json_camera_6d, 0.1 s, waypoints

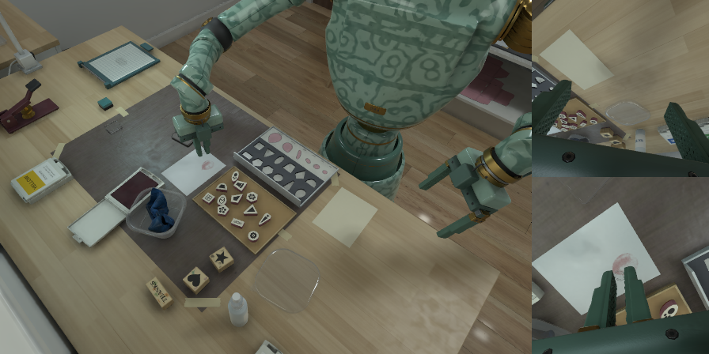R -166 -72 924, -3 62 79, 88 -35 31, 11. L 333 60 686, -43 56 71, 5 80 -60, 100. Base. Camera 753, 2 -60 -80
{"right": {"position": [-0.166, -0.072, 0.924], "rotation": [-0.466, -0.706, 0.533, 0.884, -0.351, 0.308], "gripper": 0.011}, "left": {"position": [0.333, 0.060, 0.686], "rotation": [0.901, 0.228, 0.368, 0.045, 0.796, -0.603], "gripper": 0.100}, "base": [0.000, 0.000, 0.000]}

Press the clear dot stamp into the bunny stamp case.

{"right": {"position": [-0.046, -0.060, 0.920], "rotation": [-0.460, -0.706, 0.539, 0.888, -0.350, 0.299], "gripper": 0.008}, "left": {"position": [0.333, 0.061, 0.686], "rotation": [0.901, 0.228, 0.368, 0.045, 0.796, -0.603], "gripper": 0.100}, "base": [0.000, 0.000, 0.000]}
